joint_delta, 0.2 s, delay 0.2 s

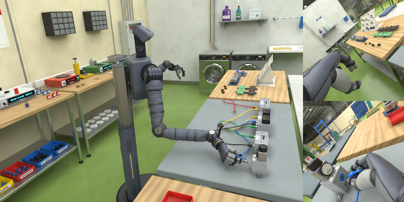R joints -6 18 27 85 -56 -56 162, 391 -690 53, 68 -66 -31, -70 -72 0, 1, tips 16 33 125, 22 58 126, 5 41 117, -10 40 66, -22 39 59. L joints 5 44 8 133 13 -89 45, 489 407 244, 32 14 -94, -81 -47 -35, 33, tips 15 -23 124, 23 -71 125, 6 -70 126, -10 -40 66, -21 -39 59. Torso joints 790. Base. Camera -267 -1622 778, 21 92 -33, 97 -24 -8

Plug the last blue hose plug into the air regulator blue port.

R503499499500499498499499t490520490i499492497m500497498r500500500l500500500 L499500501500501501499499t500500500i500500500m500500500r500500500l500500499
